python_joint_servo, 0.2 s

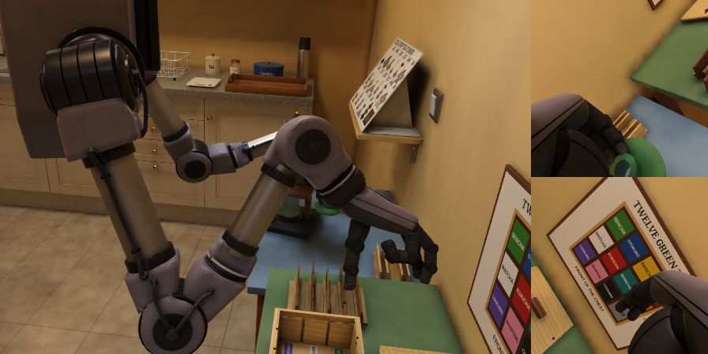R joints 12 16 139 -2 -109 -1, 430 -367 415, 7 -30 -95, 100 -4 8, 90, tips 15 -5 124, 25 99 125, 5 99 125, -11 40 66, -27 38 59. L joints 21 7 89 27 -79 -33, 575 256 208, 0 1 -100, -82 57 1, 26, tips 15 -26 124, 22 -68 125, 5 -67 126, -12 -42 56, -28 -40 51. Torso joints 630. Base. Camera 145 -849 792, 19 89 -40, 98 -19 5
right.servo_j([0.202, 0.275, 2.419, -0.029, -1.898, -0.019])
right.gripper.move(0.090)
right.move_thumb(0.015, -0.005, 0.124)
right.move_index(0.025, 0.099, 0.125)
right.move_middle(0.005, 0.099, 0.125)
right.move_ring(-0.011, 0.040, 0.066)
right.move_little(-0.027, 0.038, 0.059)
left.servo_j([0.366, 0.117, 1.561, 0.464, -1.386, -0.583])
left.gripper.move(0.026)
left.move_thumb(0.015, -0.026, 0.124)
left.move_index(0.022, -0.068, 0.125)
left.move_middle(0.005, -0.067, 0.126)
left.move_ring(-0.012, -0.042, 0.056)
left.move_little(-0.028, -0.040, 0.051)
torso.move(0.630)
base.move(0.000, 0.000, 0.000)

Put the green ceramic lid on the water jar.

right.servo_j([0.202, 0.273, 2.418, -0.032, -1.898, -0.021])
right.move_thumb(0.015, -0.005, 0.125)
left.servo_j([0.394, 0.211, 1.660, 0.565, -1.513, -0.541])
left.gripper.move(0.011)
left.move_thumb(0.016, -0.041, 0.120)
left.move_index(0.021, -0.061, 0.124)
left.move_middle(0.005, -0.060, 0.123)
left.move_little(-0.027, -0.039, 0.052)
